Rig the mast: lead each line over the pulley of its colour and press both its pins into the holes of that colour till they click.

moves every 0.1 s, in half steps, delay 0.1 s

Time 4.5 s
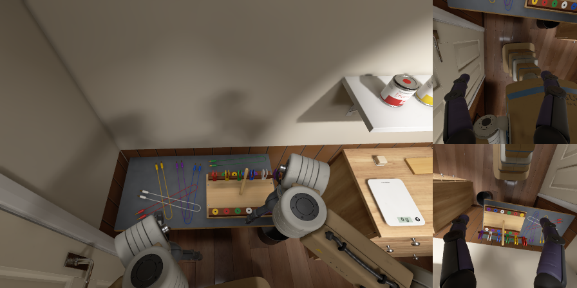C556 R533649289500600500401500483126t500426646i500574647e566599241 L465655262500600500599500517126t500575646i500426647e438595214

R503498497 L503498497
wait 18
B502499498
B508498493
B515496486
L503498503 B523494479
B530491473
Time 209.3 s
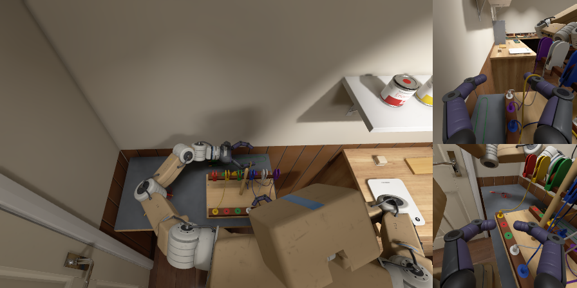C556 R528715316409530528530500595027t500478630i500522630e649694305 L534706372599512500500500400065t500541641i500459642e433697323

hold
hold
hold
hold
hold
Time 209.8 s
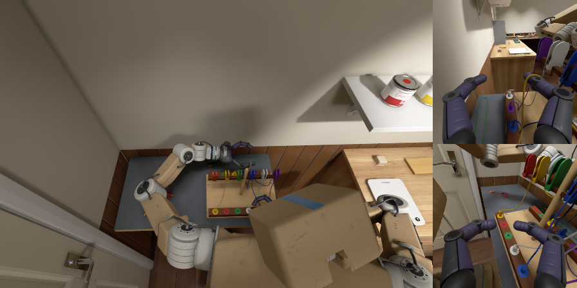C556 R528715316409530528530500595027t500478630i500522630e649694305 L534706372599512500500500400065t500541641i500459642e433697323

L484502498t500505505i500495505
L464506499
L451512500i500497503
L447514498502502501500
L455514499503504508500
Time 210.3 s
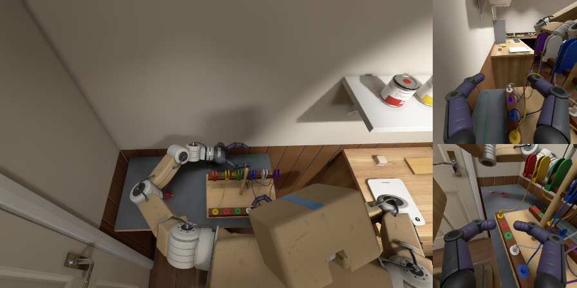C556 R528715316409530528530500595027t500478630i500522630e649694305 L525709372599512500500500400075t500546646i500455647e429696321

L465510501507506516500
L473506502510508519500
L478506502511508521500
L480506501510510523500
L480506501509510525500
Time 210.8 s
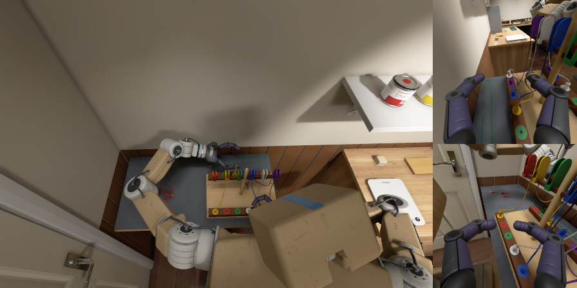C556 R528715316409530529530500595027t500478630i500522630e649694305 L516712373595530494491508401075t500546646i500455647e427687324

L480508503509510525500
L480508503510512523500
L482506502510512523500
L482506502509510521500
L485506500508510518500
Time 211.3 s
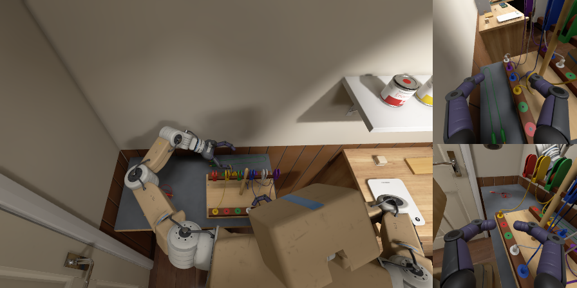C556 R528715316409530528530500595027t500478630i500522630e649694305 L511715375587548489481513403075t500546646i500455647e429678329

L489502500505508515500
L496500499503504510500
hold
hold
L501496496
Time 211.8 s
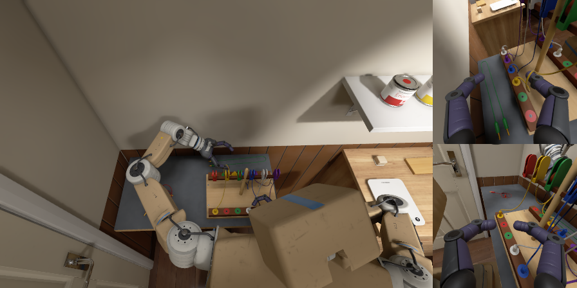C556 R528715316409530528530500595027t500478630i500522630e649694305 L509716375583554487477514404075t500546646i500455647e431675331

L501496496502500501500t500506500i500494500
L501498498506502507500t500507500i500492500
L498500499507504514500
L498500499510506517500e510474513
L498500499512506520500i500499500
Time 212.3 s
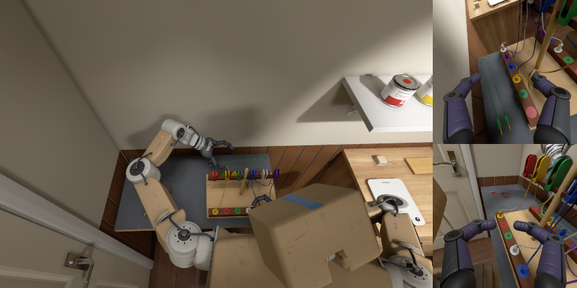C556 R528715316409530528530500595027t500478630i500522630e649694305 L509717375579560488473517405089t500553646i500447647e432672332

L497500501515506521500
L497502501515506523500e511466511
L497502501514508525500
L498502499514508525500
L498502499514508525500e518464514
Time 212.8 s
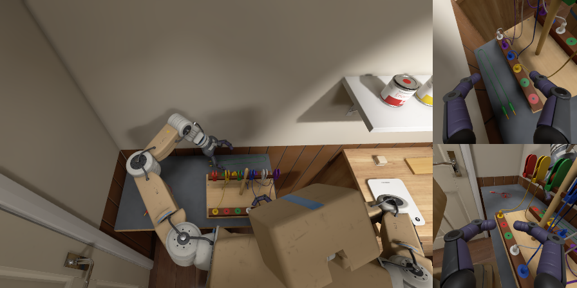C556 R528715316409530528530500595027t500478630i500522630e649694305 L507719376564576492463522410089t500553646i500447647e434665335

L497502501512510524500
L497500501512510524500
L497502501512510524500e527462513
L498502499512510524500
L497502501512510524500e534460511
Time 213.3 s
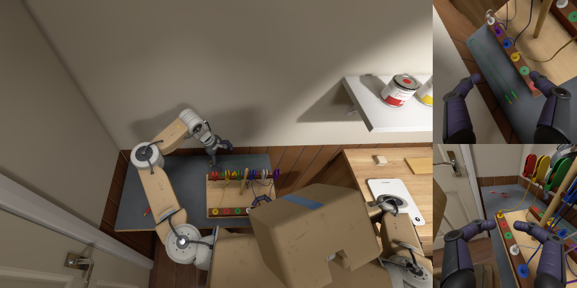C556 R528715316409530528530500595027t500478630i500522630e649694306 L505721378544590497449522417089t500553646i500447647e439655337

L497502501509510525500e536460512
L497502501509510525500
L498504499509510525500e545466511
L498504499509510525500
L497502501508512524500e548466508
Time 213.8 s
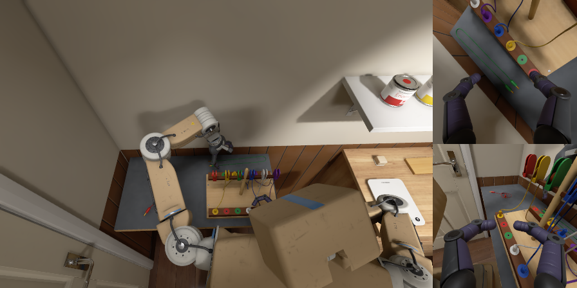C556 R528715316409530528530500595027t500478630i500522630e649694306 L504722378526597501439517423089t500553646i500447647e448646340

L497502501508512524500
L497502501508512524500e555470507
L497504501507510526500
L497502501506510524500
L498504499503508519500
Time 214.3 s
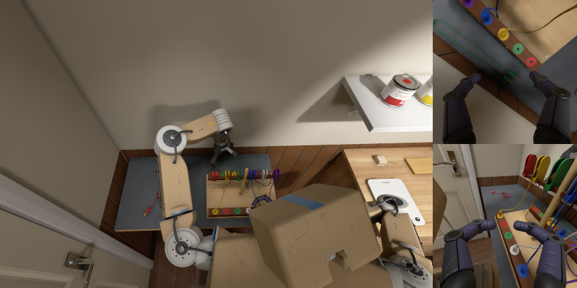C556 R528715316409529528530500595027t500478630i500522630e649694305 L503724380504600505429506430089t500553646i500447647e461640341

L498502499504508517500
L496502499502506516500
L499498497503504510500
L499498497
hold
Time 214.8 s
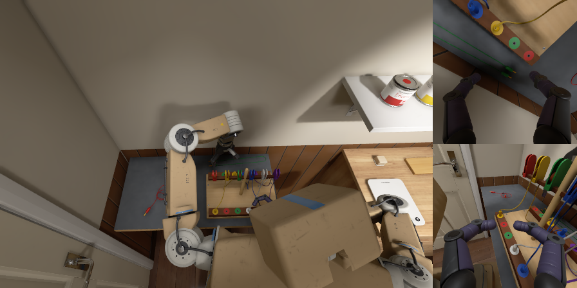C556 R529715316409529528530500595027t500478630i500522630e649694306 L502725380494600507425500434089t500553646i500447647e467639342

hold
hold
hold
L502508501t500489497i500512496
L503518503500498500500t500487495
L504522506500496500500t500490494i500513490
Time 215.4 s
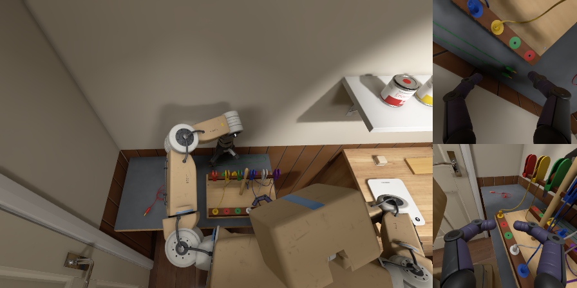C556 R528715316409529528530500595027t500478630i500522630e649694305 L502727381494600507426500433071t500544644i500457644e468640342

L505522504500496500500t500494494i500513487
L505520504t500489490i500512489
L502522505500498500500t500489490i500511494e517512505
L502522505500496500500i500509498
L504520506i500506499
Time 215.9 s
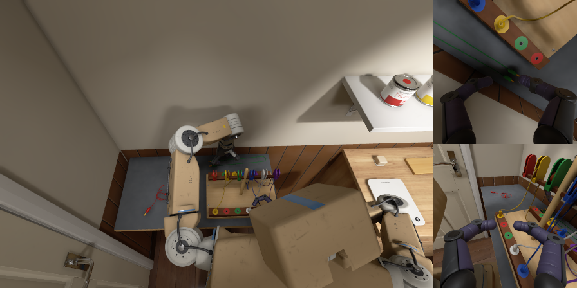C556 R528715316409529528530500595027t500478630i500522630e649694305 L503733383494600506428500431038t500529631i500475631e471644344

L504520506500496500500t500497500i500504500
L502522505500496500500t500495500
L502522505i500501500
L502520505502496501500t500494498i500506497
L504520506t500500499i500503499
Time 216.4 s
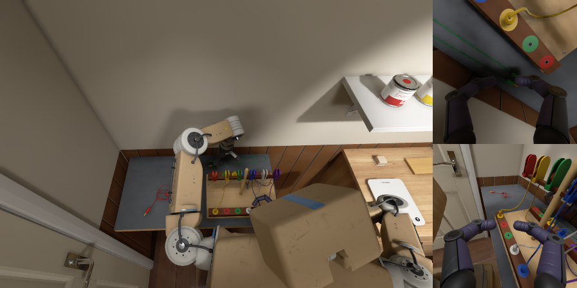C556 R529715316409529529530500595027t500478630i500522630e649694305 L504740385493600506430499428025t500522629i500481629e474648345

L504520506501496498500t500497498i500507497
L503522503t500500501i500497501
L502520505500498500500i500496502
L502520505502496501500
L502518505
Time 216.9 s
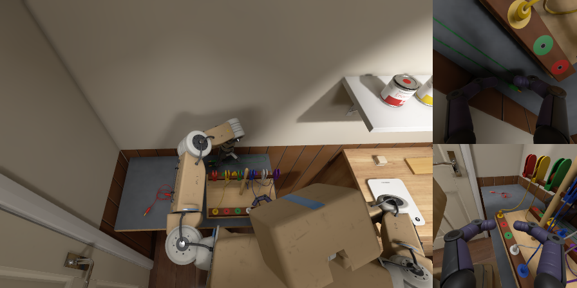C556 R529715316409529529530500595027t500478630i500522630e649694305 L505745387494600505432500427026t500522630i500479630e477653346

L502512501
L501502498500500500500
hold
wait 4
L497498497
hold
